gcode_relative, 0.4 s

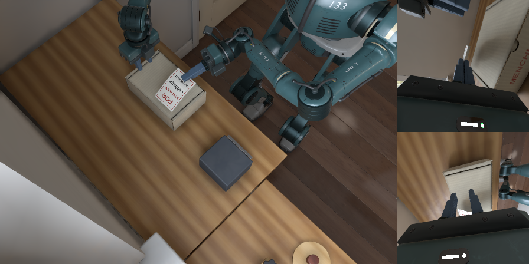R 547 -279 166, 0 1 -100, -100 3 0, 28. L 492 -156 150, 95 -26 -20, -20 1 -98, 0. Base. Camera 899 273 1239, -26 -24 -93, -68 73 0

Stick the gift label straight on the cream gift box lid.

T2 G91 G1 X3.9 Y-49.2 Z-0.1 A0.1 B0.1 C0.3 S0.0
